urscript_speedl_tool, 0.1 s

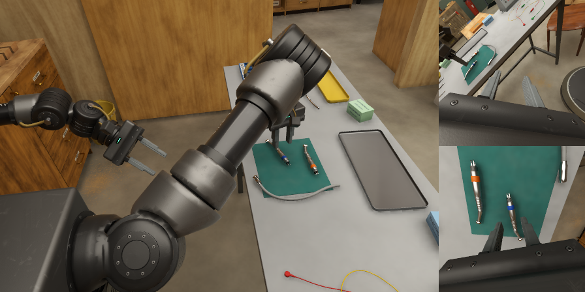R 140 631 735, 0 100 -1, -92 0 -38, 36. L -207 553 591, 80 53 -29, -59 58 -57, 44. Camera 1542, -5 65 76, 100 8 0

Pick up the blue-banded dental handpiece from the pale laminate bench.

speedl(in_tool([0.001, -0.003, 0.007, 0.00, 0.00, 0.00]), a=5) # right
rq_move(171) # right
speedl(in_tool([0.110, -0.038, 0.116, 0.91, 0.66, -0.39]), a=5) # left
rq_move(153) # left
